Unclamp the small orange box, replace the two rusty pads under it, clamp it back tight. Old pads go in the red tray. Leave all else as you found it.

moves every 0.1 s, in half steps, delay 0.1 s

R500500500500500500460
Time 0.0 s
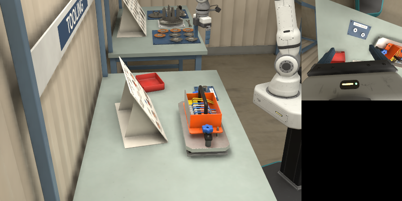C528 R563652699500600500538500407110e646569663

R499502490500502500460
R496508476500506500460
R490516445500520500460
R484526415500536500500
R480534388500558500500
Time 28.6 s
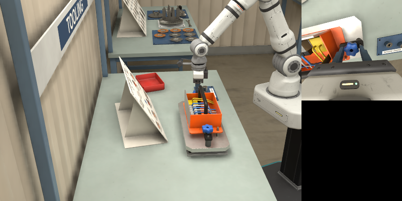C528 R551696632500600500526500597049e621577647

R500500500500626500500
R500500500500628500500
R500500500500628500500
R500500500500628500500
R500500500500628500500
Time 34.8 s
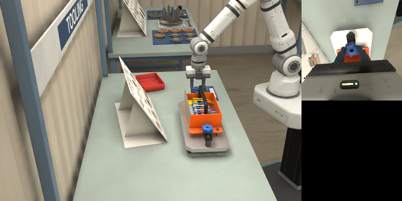C528 R551693632500600500600500500040e623576647

R447504542
R432524557
R423542564
R423552566
R427564561502498502500
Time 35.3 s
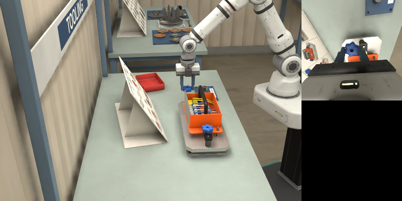C528 R536697645501600499600499500040e608584652

R436576553
R453584539
R470582526
R485566511
R494546504
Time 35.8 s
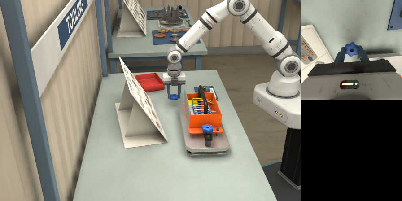C528 R524716655500600500600500501040e593596656

R500528500
R502518500
hold
hold
hold
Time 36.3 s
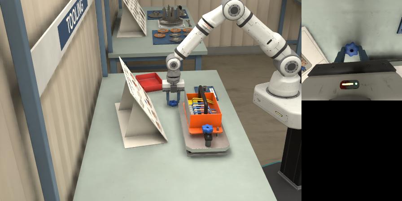C528 R524722655500600500600500501040e591598656

R500500500500500500515
hold
hold
hold
R500490500
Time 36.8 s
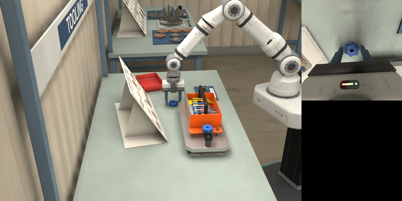C528 R524722655500600500600500501055e591598655

R500474500
R506446494
R517418487
R536400471
R562402451
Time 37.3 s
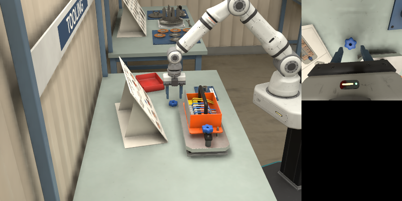C528 R527707653500600500600500501055e600590654

R583416430
R596434419
R592462423
R579494434
R556526454
